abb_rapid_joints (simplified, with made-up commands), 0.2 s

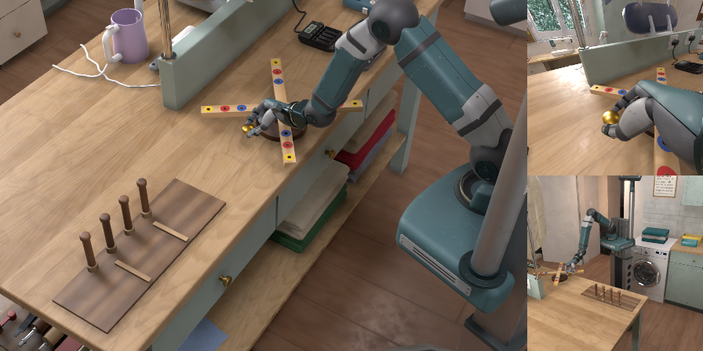R joints -10 48 112 -36 59, 670 139 90, 39 59 -70, 83 -56 0, 14, tips 15 27 124, 15 68 125, 6 44 63. Torso joints 766. Camera -441 1053 1358, 53 -46 -71, -65 -76 1
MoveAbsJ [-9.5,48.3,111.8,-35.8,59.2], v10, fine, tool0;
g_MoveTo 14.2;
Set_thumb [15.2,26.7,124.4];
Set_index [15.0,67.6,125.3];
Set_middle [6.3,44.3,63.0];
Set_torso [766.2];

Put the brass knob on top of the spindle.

MoveAbsJ [-4.5,47.2,112.0,-34.9,59.2], v300, fine, tool0;
g_MoveTo 0.0;
Set_thumb [16.2,35.8,122.4];
Set_index [16.2,58.5,123.4];
